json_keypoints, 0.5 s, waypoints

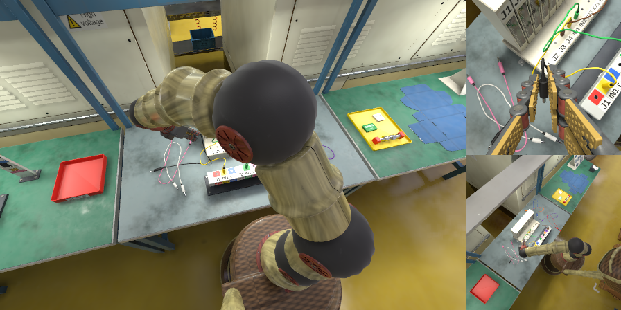R 545 224 294, 34 -36 -87, -76 -65 -3, 12. Base. Camera 42 179 922, 50 -12 -86, -23 -97 0
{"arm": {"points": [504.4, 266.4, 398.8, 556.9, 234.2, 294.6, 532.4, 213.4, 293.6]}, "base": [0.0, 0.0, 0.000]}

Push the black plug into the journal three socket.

{"arm": {"points": [524.9, 203.9, 284.4, 570.6, 118.4, 212.3, 545.1, 109.2, 212.2]}, "base": [0.1, 0.0, 0.000]}
